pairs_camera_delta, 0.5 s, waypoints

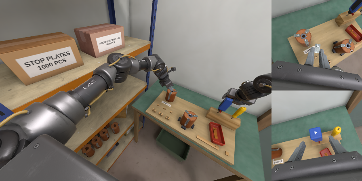R 607 62 638, 36 30 88, 78 42 -47, 75. L 263 -17 763, 55 53 64, 22 65 -73, 15. Base. Camera 740, 0 -74 -67

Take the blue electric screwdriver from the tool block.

R: position x=+28 y=+24 z=+69 rotation rx=+0.0 ry=-0.4 rz=-0.3 | L: position x=+0 y=+0 z=+0 grip=-15 | base forward=+0 left=+0 turn_left=+0.0
